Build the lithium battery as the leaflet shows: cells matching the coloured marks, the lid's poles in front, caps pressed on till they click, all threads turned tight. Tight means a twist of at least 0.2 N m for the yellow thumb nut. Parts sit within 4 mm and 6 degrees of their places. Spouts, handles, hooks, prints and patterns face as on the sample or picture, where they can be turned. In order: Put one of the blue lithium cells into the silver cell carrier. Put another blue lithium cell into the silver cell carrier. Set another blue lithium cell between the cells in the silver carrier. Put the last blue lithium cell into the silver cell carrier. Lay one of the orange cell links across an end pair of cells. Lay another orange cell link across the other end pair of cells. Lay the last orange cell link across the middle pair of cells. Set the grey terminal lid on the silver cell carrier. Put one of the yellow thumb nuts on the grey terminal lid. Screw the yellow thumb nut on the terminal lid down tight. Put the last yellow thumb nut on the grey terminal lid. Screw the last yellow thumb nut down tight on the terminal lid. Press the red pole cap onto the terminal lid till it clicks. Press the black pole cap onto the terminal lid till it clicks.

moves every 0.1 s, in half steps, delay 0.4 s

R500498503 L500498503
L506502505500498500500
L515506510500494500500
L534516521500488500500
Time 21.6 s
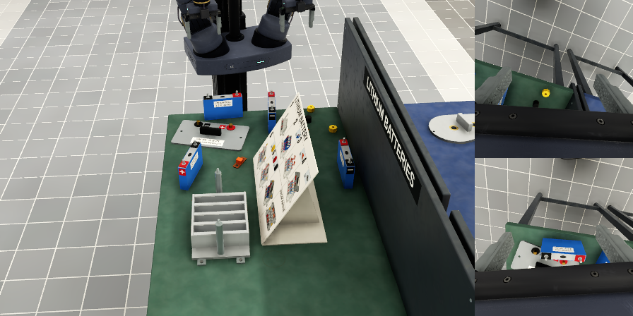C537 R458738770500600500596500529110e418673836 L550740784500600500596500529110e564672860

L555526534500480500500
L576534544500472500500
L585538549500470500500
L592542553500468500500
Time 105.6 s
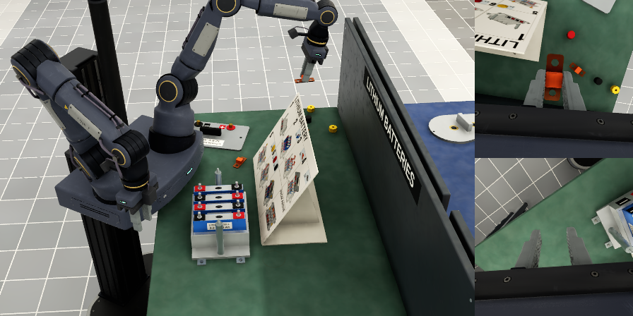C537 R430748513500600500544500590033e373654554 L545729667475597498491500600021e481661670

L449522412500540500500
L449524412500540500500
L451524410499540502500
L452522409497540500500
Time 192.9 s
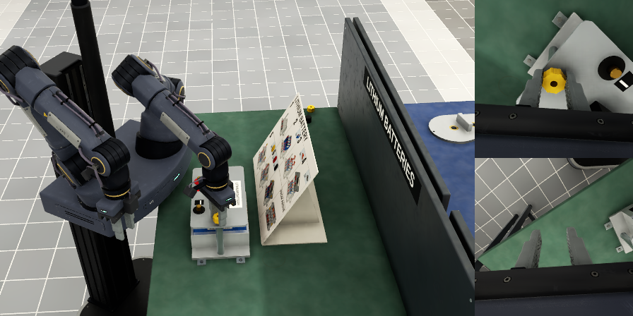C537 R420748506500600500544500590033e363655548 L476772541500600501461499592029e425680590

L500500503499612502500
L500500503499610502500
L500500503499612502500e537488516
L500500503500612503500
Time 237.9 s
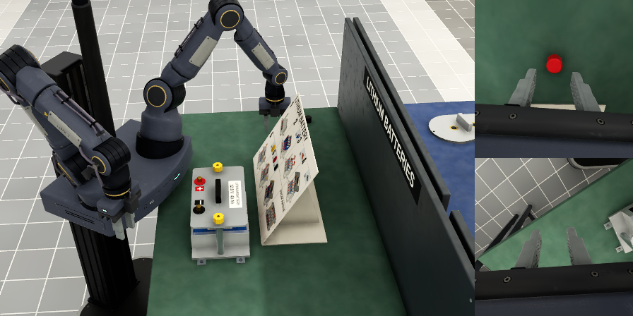C537 R420748506500600500544500590033e363654548 L523793680500600500600500496045e484669660

L499532502500500500500
L499526502
L499516502
L498508499
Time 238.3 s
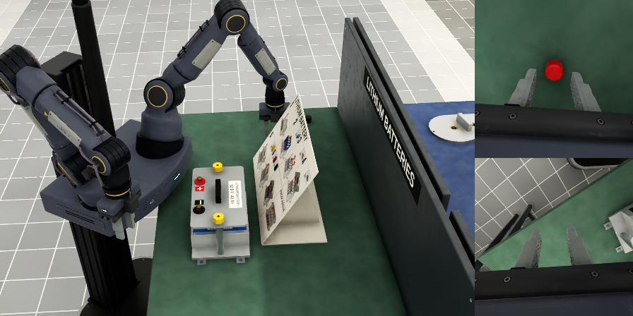C537 R420748506500600500544500590033e363655548 L523800680500600500600500496045e489674660

hold
hold
L499498502500500500460
L499498502500500500460
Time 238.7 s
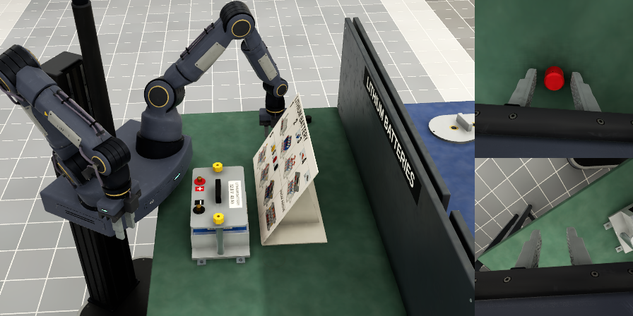C537 R420748506500600500544500590033e363654548 L523804680500600500600500496045e492676661

L499498502500500500460
L497498500500500500460
hold
hold
hold
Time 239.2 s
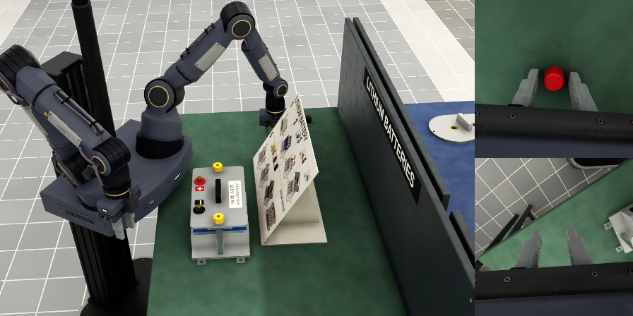C537 R420748506500600500544500590033e363654548 L523804680500600500600500496026e492677661

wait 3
L499486502
L499470502
L494446498
L485424493500498500500
L466412484
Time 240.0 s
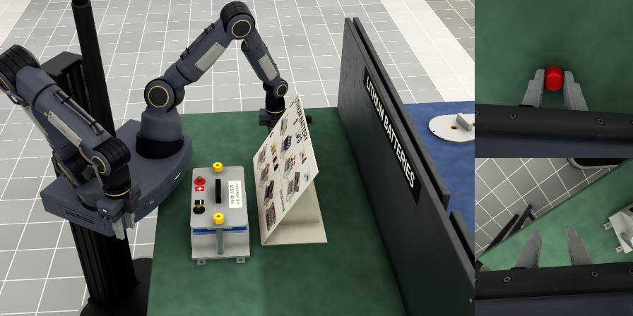C537 R420748506500600500544500590033e363655548 L523804680500600500600500496024e491676661

L446416474500496500500
L422436462500492500500e405444495
L408458453502490501500
L405472442500490503500e406464520
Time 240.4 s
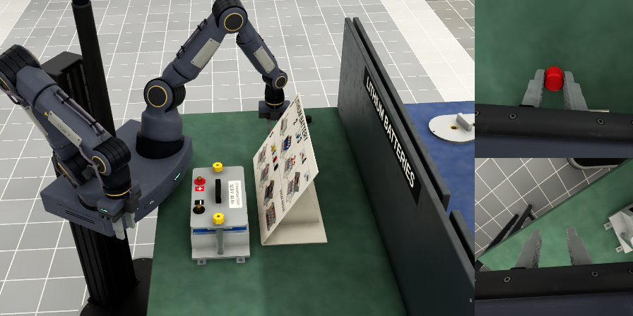C537 R420748506500600500544500590033e363654548 L521791679500600500600500497024e480666660

L411474434499492502500e405474556
L419476428499492502500e413490589
L425476422500490503500
L436476418502490501500e464520598
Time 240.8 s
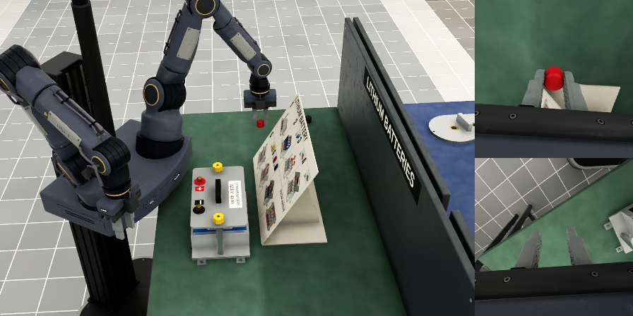C537 R420748506500600500544500590033e363655547 L505779670501600500600499503024e458655661

L441474412500490500500e487518565
L447472405500490500500
L453472399500490500500
L458474398500490500500
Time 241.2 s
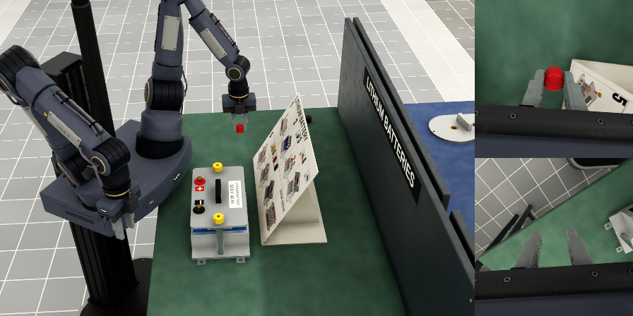C537 R420748506500600500544500590033e363655548 L488774655499600500600501509024e444656681

L461474395497490500500
L462474397496490502500
L461474392499490502500
L462474394499490502500
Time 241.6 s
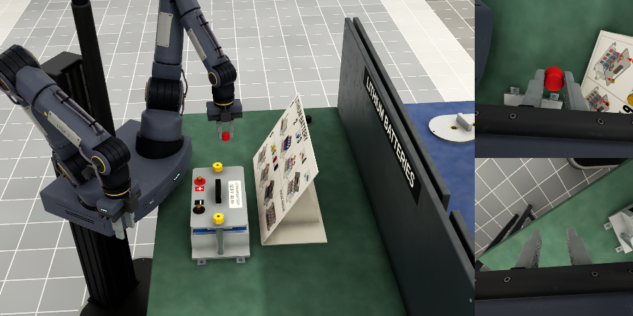C537 R420748506500600500544500590033e363655548 L477768634501600501599499516024e445654677

L462474394497490500500
L464476401497492500500e474496425
L466480408499492502500e474500425
L473496424499492502500e481502433
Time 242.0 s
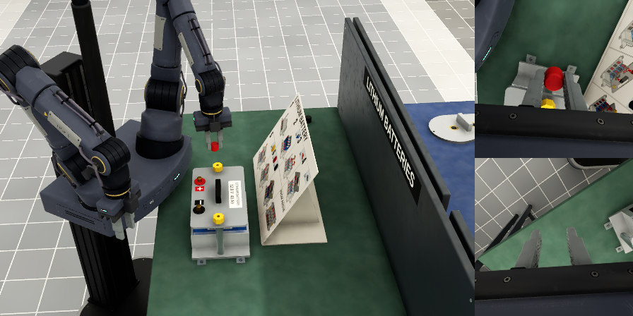C537 R420748506500600500544500590033e363655548 L469763612501600501597499523024e443651661

L480514446e487506441
L489522470
L496520489499498502500
L500512500
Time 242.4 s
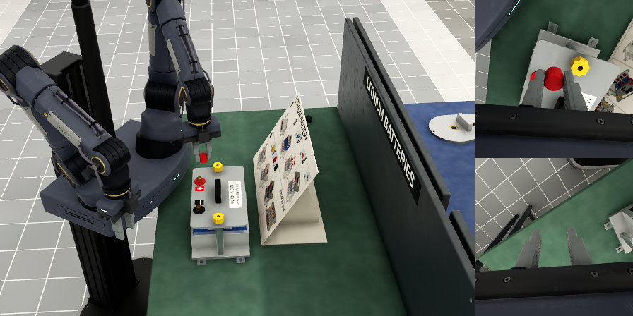C537 R420748506500600500544500590033e363655548 L462758591501600501596499529024e438651645

hold
hold
hold
hold
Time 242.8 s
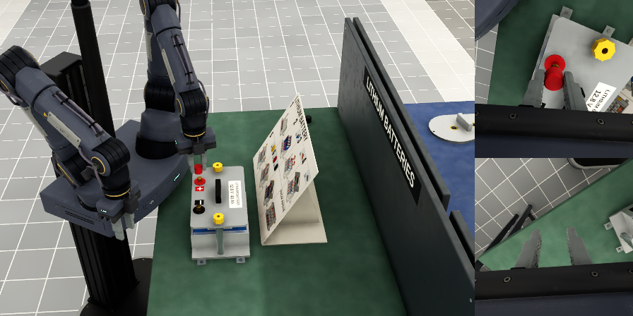C537 R420748506500600500544500590033e363655548 L460763585500600501595500531024e437652639

hold
L500500503
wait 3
L497502503
L499506504
L500510503
L502510501
L500510503
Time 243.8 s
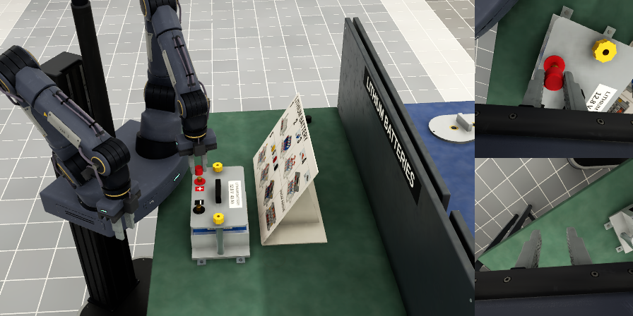C537 R420748506500600500544500590033e363655548 L460763586500600500595500531024e437652639

L500510503
L500510503
L499510502
L499510502
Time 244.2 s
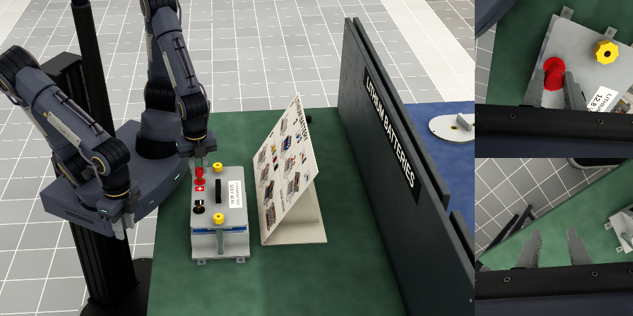C537 R420748506500600500544500590033e363655548 L461765586500600500595500531024e437652637

L499510502
L499510502
L499510502
L500508503
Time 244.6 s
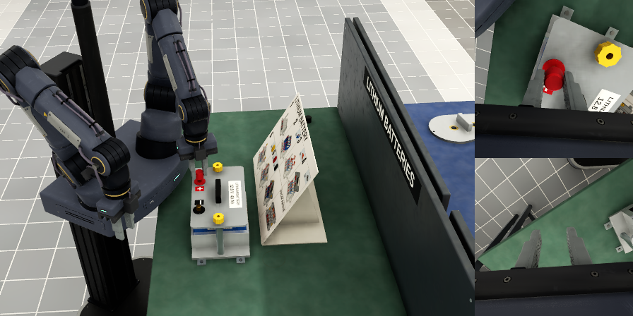C537 R420748506500600500544500590033e363655548 L461768586500600500595500531024e438653635

L500508503
L497510503
L497512503
L497514503
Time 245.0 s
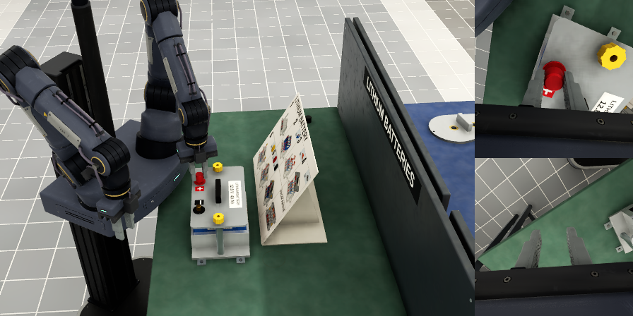C537 R420748506500600500544500590033e363655548 L461770586500600500595500531024e438653633

L499516502
L499518502
hold
hold
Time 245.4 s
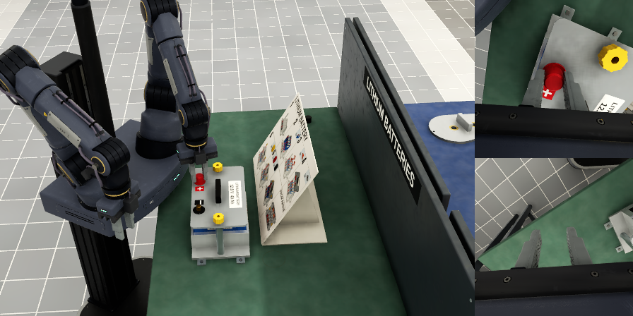C537 R420748506500600500544500590033e363655548 L461771586500600500595500531024e438653632

L499512502
L500506503
L499502502
L499498502
L499496502
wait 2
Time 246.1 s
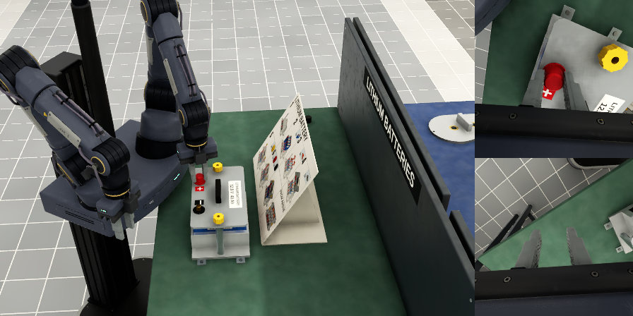C537 R420748506500600500544500590033e363655548 L461771586500600500595500531024e438654633

L499498502500500500500
hold
hold
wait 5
L499500502500500500511
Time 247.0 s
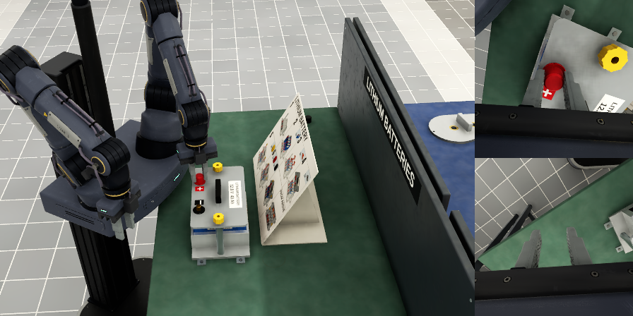C537 R420748506500600500544500590033e363655548 L461771586500600500595500531024e438653633

hold
hold
hold
hold
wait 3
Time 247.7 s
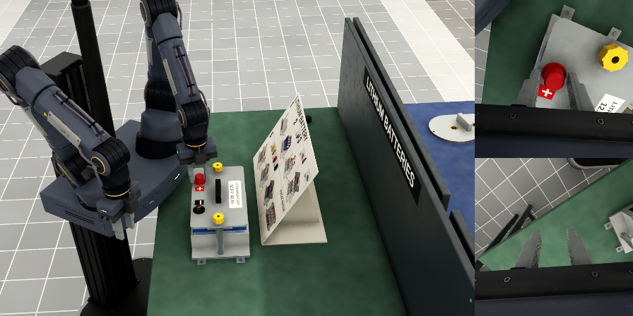C537 R420748506500600500544500590033e363655548 L461771586500600500595500531035e438654632

L499486504
L499470504
L502450507
L505440515500502500511
L514454539
L523476562500500500500
L533498584
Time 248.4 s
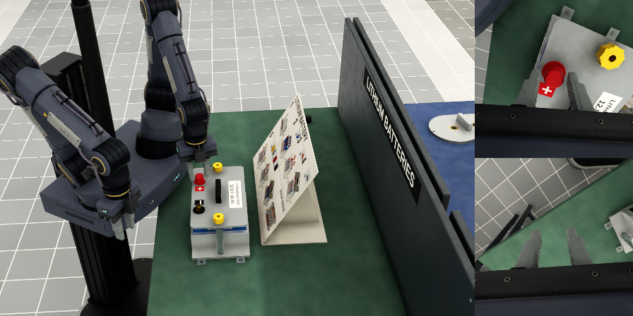C537 R420748506500600500544500590033e363655548 L461767586500600500595500531035e438652638

L539512596
L542518602
L542518602
L540518600
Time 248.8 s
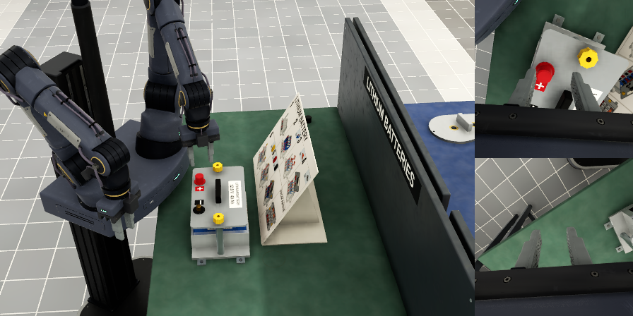C537 R420748506500600500544500590033e363655548 L464759595500600500595500530046e440651653

L540520600
L540520600
L542518599
L546518600
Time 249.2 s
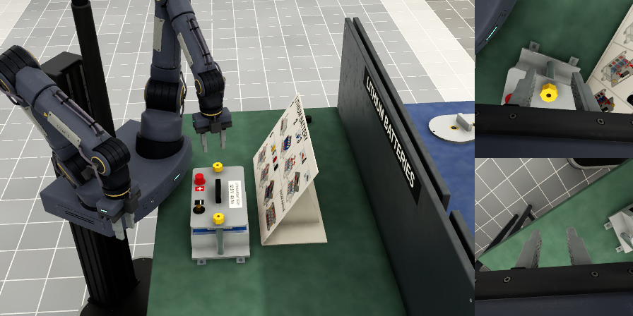C537 R420748506500600500544500590033e363655548 L473762617500600500595500530046e444653670

L550518601
L554518594
L557520591
L557518584e526478414
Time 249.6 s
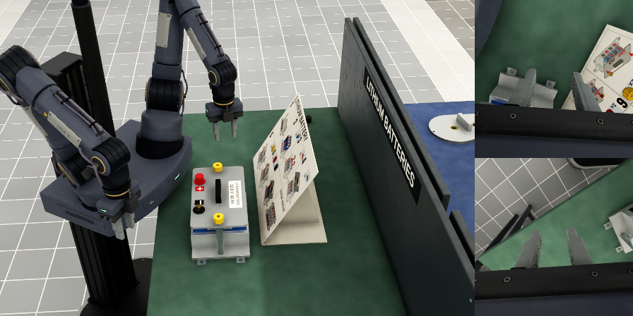C537 R420748506500600500544500590033e363655548 L482767638500600499595500530046e444657684

L561516579
L565514574
L567518576
L570518576
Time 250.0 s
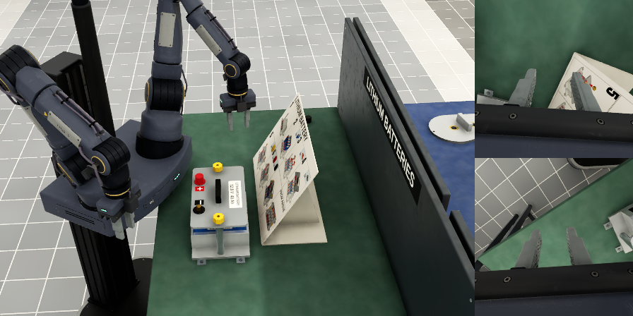C537 R420748506500600500544500590033e363655548 L493771658499600499595501531046e446655676

L574518574
L578518572
L581518572e585546496
L579518571e580550502
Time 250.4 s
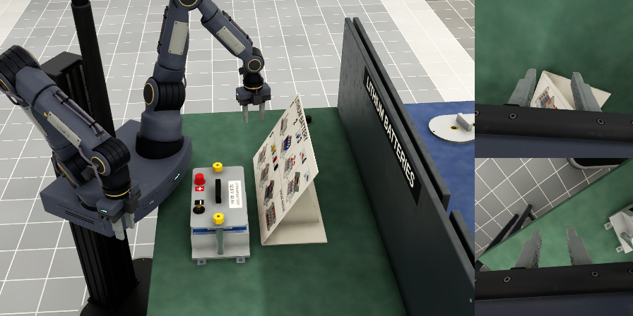C537 R420748506500600500544500590033e363655548 L508775674500600500595500531046e461656663

L580518569e573556513
L582518570e570560520
L582518570e567566526
L580516569e562570529
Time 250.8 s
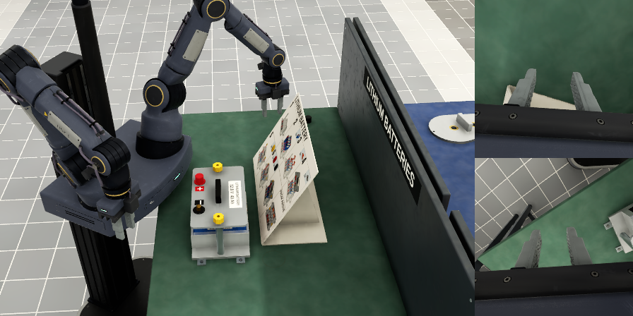C537 R420748506500600500544500590033e363655548 L525779689500600500595500530046e479666662

L577516566e556574533
L567522557
L550532543
L530534526
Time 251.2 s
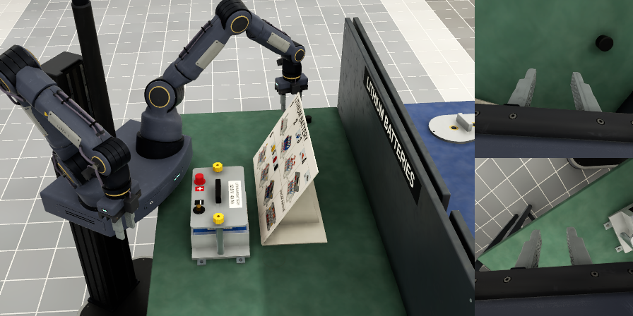C537 R420748506500600500544500590033e363655548 L543783704500600500595500530046e494680667

L511526512
L502516501
hold
hold
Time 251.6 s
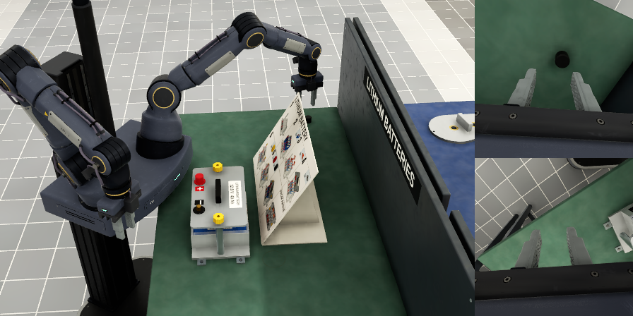C537 R420748506500600500544500590033e363655548 L556789715500600500595500530046e502694673

hold
hold
hold
hold
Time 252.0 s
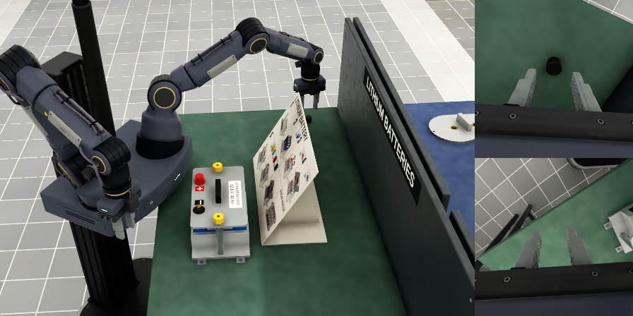C537 R420748506500600500544500590033e363655548 L557793716500600500595500531046e503695674

hold
L497504497
L497514497
L500526497
L500534497
L498534499
L498532499
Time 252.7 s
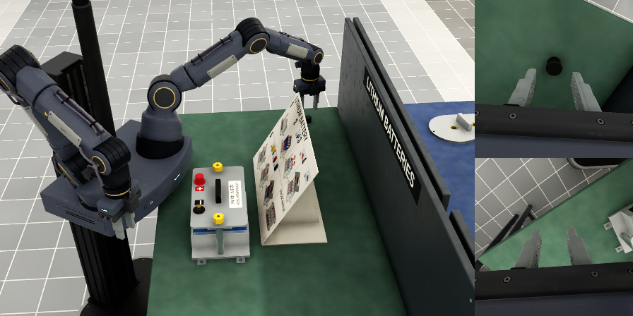C537 R420748506500600500544500590033e363655548 L557794715500600500595500531046e503696674

L498524499
L497516500
L497508500
hold
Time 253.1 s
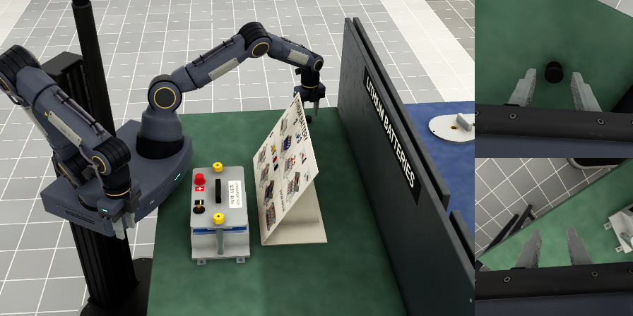C537 R420748506500600500544500590033e363655548 L557802715500600500595500531046e505700674

hold
L498496499499500502460
L497496500499500502460
L497498500500500500460
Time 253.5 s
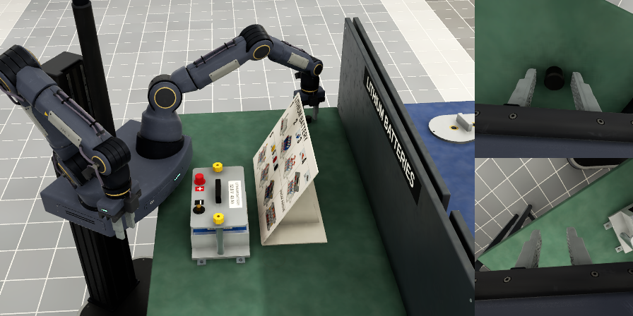C537 R420748506500600500544500590033e363655548 L557804715500600500595500531046e506702675

hold
L498498499500500497460
L500498500498500499472
L497498500500500500500
L497498500
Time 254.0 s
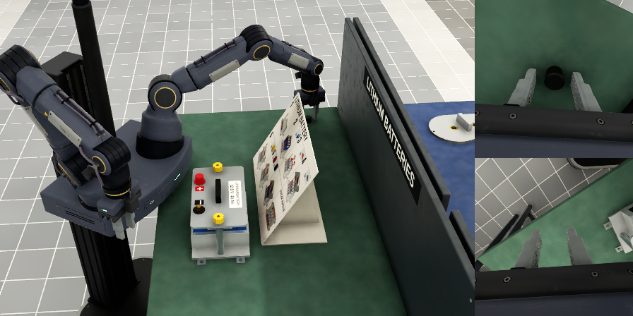C537 R420748506500600500544500590033e363655548 L557804715499600500595501531035e506702675

hold
hold
hold
hold
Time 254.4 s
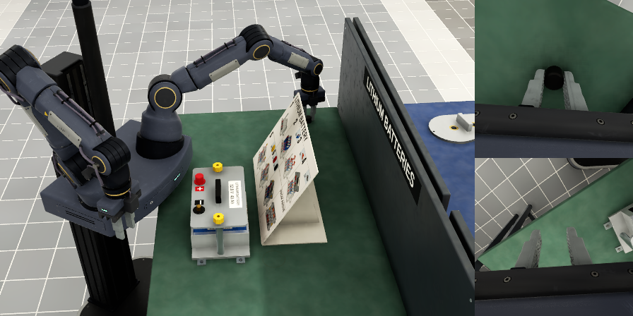C537 R420748506500600500544500590033e363655548 L557804715500600500595500531024e506702675

L498486499
L498472499
L497448500e491474489
L494426498
L486408488
L471402478
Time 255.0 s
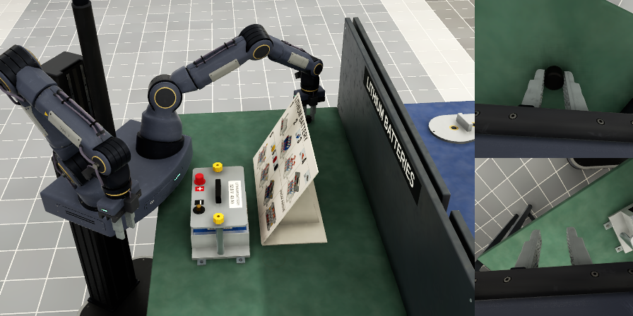C537 R420748506500600500544500590033e363655548 L557802715500600500595500531024e505700675

L453414462
L435436450
L424458438e438424465
L420476434e436434467
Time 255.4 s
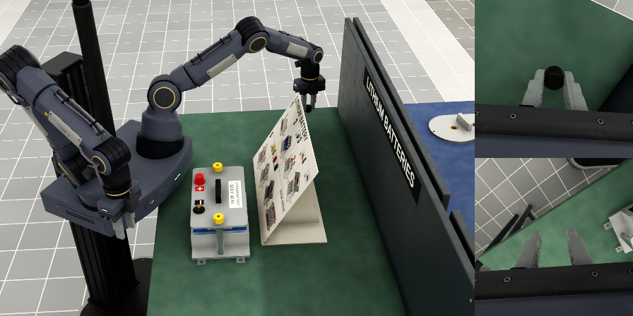C537 R420748506500600500544500590033e363655548 L556786713500600500595500531024e499688671

L417484431
L417488431
L421488427
L423488424
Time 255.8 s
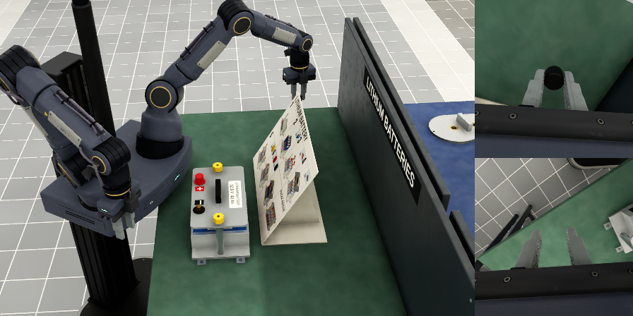C537 R420748506500600500544500590033e363655548 L542774702501600500595499531024e485671664

L427488419e427462496
L430488416
L435488416
L441488412
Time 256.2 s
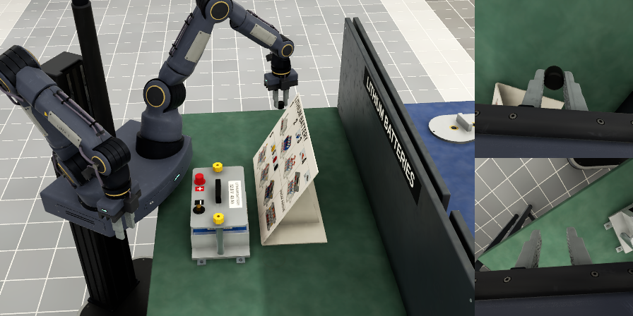C537 R420748506500600500544500590033e363655548 L525772686501600500595499531024e469660663

L443488409
L446488406
L451486403
L454486400e482494490
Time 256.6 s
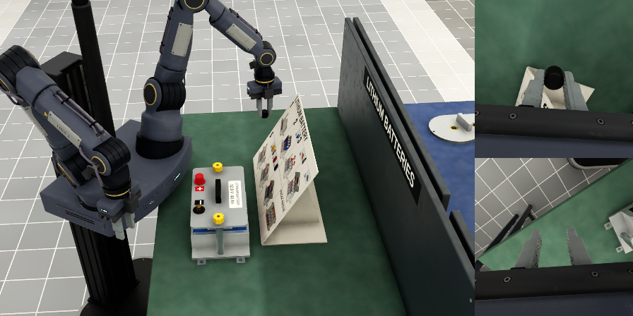C537 R420748506500600500544500590033e363655548 L510769668500600500595500531024e454654665

L457488400e488494471
L458488398e489494461
L458488401e490494457
L457488400e487494447
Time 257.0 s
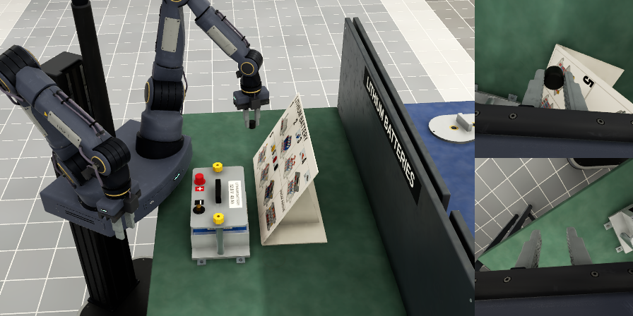C537 R420748506500600500544500590033e363655548 L500767648500600500595500530024e447653668

L458488401
L458488398
L458488401
L460488400
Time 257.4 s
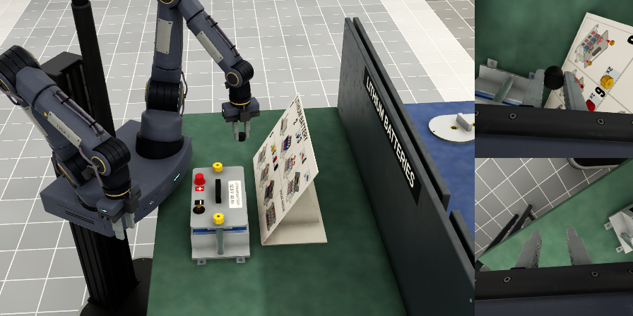C537 R420748506500600500544500590033e363655548 L491765626500600501595500531024e445651658

L460488400
L458488401e475508434
L458488398e471512433
L458488401e474514435
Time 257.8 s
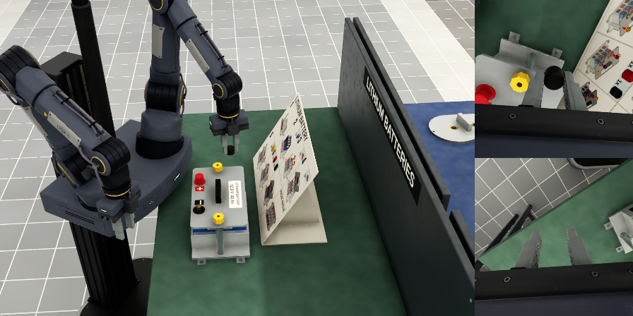C537 R420748506500600500544500590033e363655548 L482762604500600500595500531024e441651645

L460488402e478518439
L460488402e480520441
L462488406e479522442
L464492413
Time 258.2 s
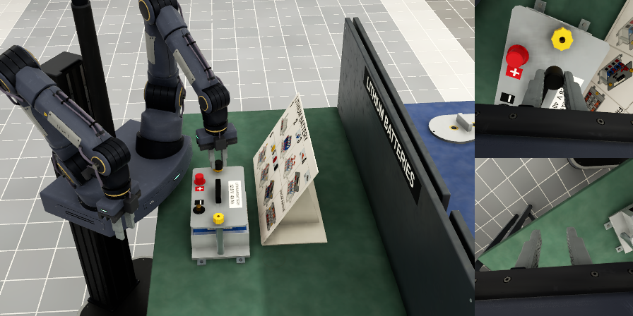C537 R420748506500600500544500590033e363655548 L473760582500600500595500531024e435654630

L471508436
L481522457
L490524478
L497520495
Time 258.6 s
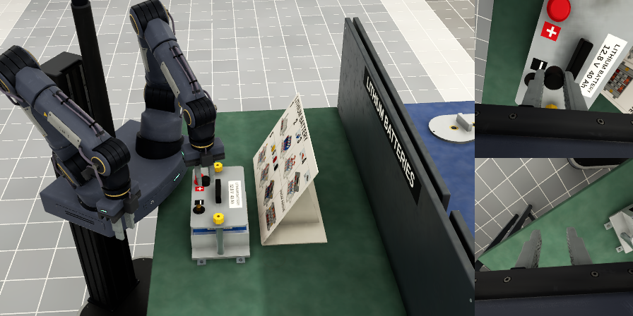C537 R420748506500600500544500590033e363655548 L465757562500600500595500531024e430659618

L499510502
hold
hold
hold
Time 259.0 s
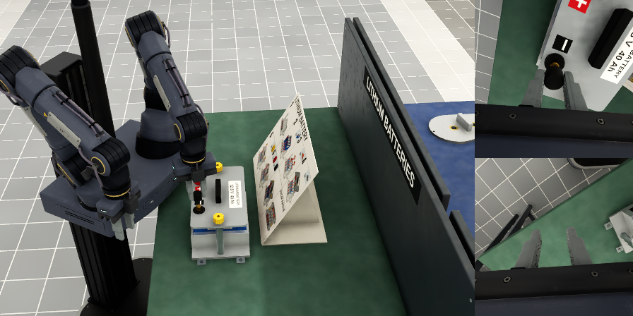C537 R420748506500600500544500590033e363655548 L461762553500600500595500531024e430662612

hold
L502500504
hold
L500500506
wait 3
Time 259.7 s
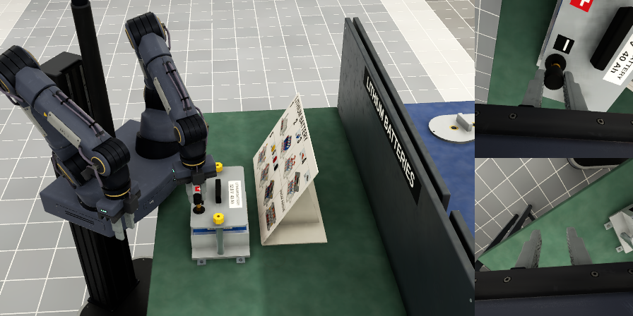C537 R420748506500600500544500590033e363655548 L461763553500600500595500531024e430662611

L500500503
L500506503
L499510504
L500510506
L502510504
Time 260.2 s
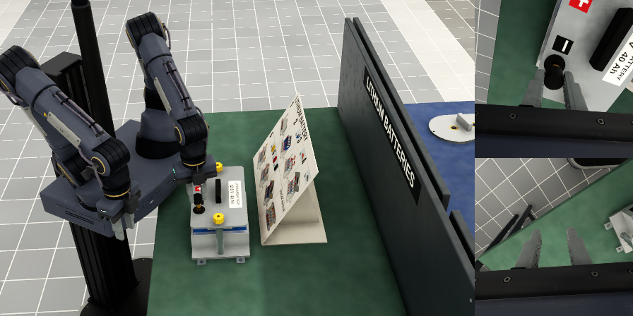C537 R420748506500600500544500590033e363655548 L462763553500600500595500531024e430662611

L500510503
L497510503
L499510504
L500508503
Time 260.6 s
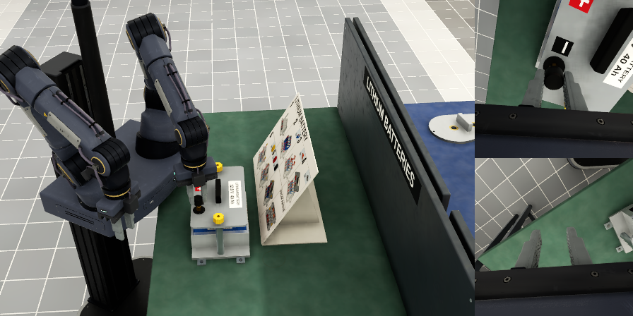C537 R420748506500600500544500590033e363655548 L462765553500600500595500531024e431663610

L500508503
L499508502
L499510502
L500510503
